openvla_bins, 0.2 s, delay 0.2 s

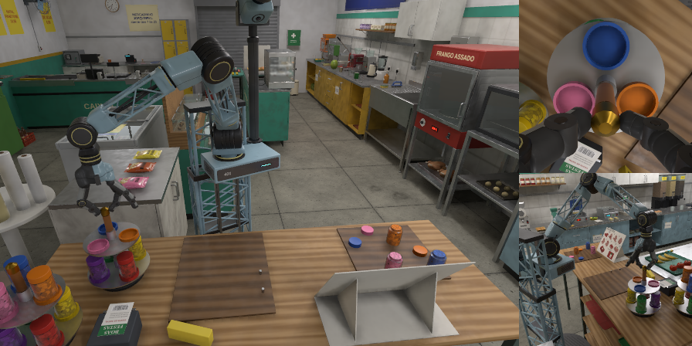R -543 122 1069, 0 89 45, 83 -25 50, 23, tips 0 -25 175, 30 101 175, 0 22 178, -30 95 176. Base. Camera 899, 0 -89 -45

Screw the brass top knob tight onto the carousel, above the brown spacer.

128 128 128 128 88 108 46 128 125 128 128 128 128 128 131 128 128 130 127 128 128 128
